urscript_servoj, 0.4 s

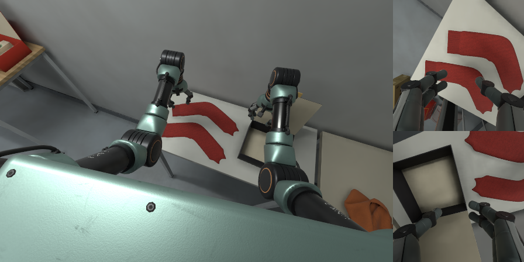R joints 29 -9 79 -8 -107 -63, 562 -174 170, 0 0 -100, 42 91 0, 50, tips 0 -40 146, 12 27 147, -12 27 147. L joints 32 -5 73 -5 -104 114, 579 197 160, 0 0 -100, 38 -92 0, 52, tips 0 41 146, 12 -29 147, -12 -29 147. Torso joints 874. Base. Head 12 62. Camera 118 14 797, 46 10 -88, 21 -98 0
servoj([0.4993, -0.1547, 1.3737, -0.1430, -1.8673, -1.1069]) # right
rq_move(155) # right
set_thumb([0.000, -0.040, 0.146]) # right
set_index([0.012, 0.027, 0.147]) # right
set_middle([-0.012, 0.027, 0.147]) # right
servoj([0.5503, -0.0935, 1.2679, -0.0866, -1.8169, 1.9885]) # left
rq_move(150) # left
set_thumb([0.000, 0.041, 0.146]) # left
set_index([0.012, -0.029, 0.147]) # left
set_middle([-0.012, -0.029, 0.147]) # left
set_torso([0.874])
set_base([0.000, 0.000, 0.0000])
set_head([0.2116, 1.0778])

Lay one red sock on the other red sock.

servoj([0.4751, -0.1414, 1.4354, -0.1332, -1.9040, -1.0384]) # right
rq_move(195) # right
set_thumb([0.000, -0.026, 0.146]) # right
set_index([0.012, 0.021, 0.147]) # right
set_middle([-0.012, 0.021, 0.147]) # right
servoj([0.6058, -0.1660, 1.1552, -0.1433, -1.7668, 2.1021]) # left
rq_move(199) # left
set_thumb([0.000, 0.023, 0.145]) # left
set_index([0.012, -0.022, 0.146]) # left
set_middle([-0.012, -0.022, 0.146]) # left
set_base([0.000, 0.000, -0.0001])
